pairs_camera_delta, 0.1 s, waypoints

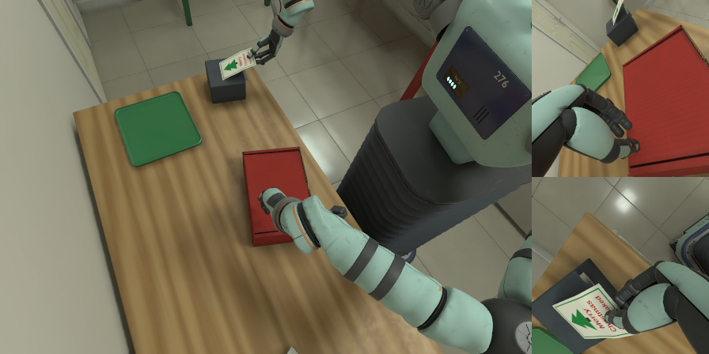R -44 -366 933, -89 43 15, 32 35 88, 0, tips 13 34 104, 18 43 105, 3 43 105. L 18 80 668, -5 48 88, 55 75 -38, 12, tips 13 -27 105, 18 -52 105, 3 -52 105. Base. Camera 759, 5 -48 -87

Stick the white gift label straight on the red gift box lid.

R: position x=+31 y=+48 z=-59 rotation rx=-0.2 ry=-0.8 rz=+0.3 thumb thumb_x=+1 thumb_y=+10 thumb_z=-4 index index_x=-1 index_y=-6 index_z=-2 middle middle_x=+0 middle_y=-2 middle_z=-1 | L: position x=-1 y=+0 z=+0 rotation rx=-0.2 ry=-0.2 rz=-0.6 grip=+1 thumb thumb_x=+0 thumb_y=+1 thumb_z=+0 index index_x=+0 index_y=+0 index_z=+0 middle middle_x=+0 middle_y=+0 middle_z=+0 | base forward=+0 left=+0 turn_left=+0.0
